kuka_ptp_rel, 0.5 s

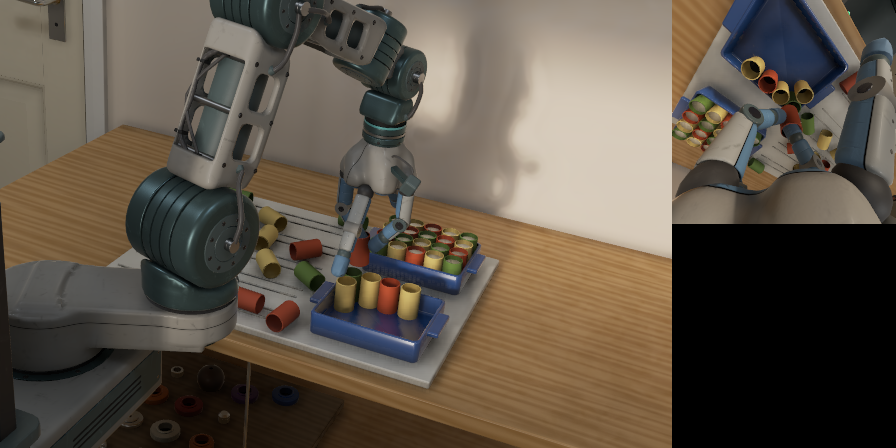R joints 66 -47 14 109 -3 56 -104, 475 -253 122, 2 3 -100, 2 100 3, 0, tips 0 -9 158, 117 0 145, 0 9 158, -120 0 142. Torso joints 535. Base. Camera -736 -620 764, 85 29 -44, 37 -93 9

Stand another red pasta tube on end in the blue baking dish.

PTP_REL {A1 5.69, A2 5.52, A3 1.93, A4 -0.35, A5 -11.17, A6 1.35, A7 -2.48}
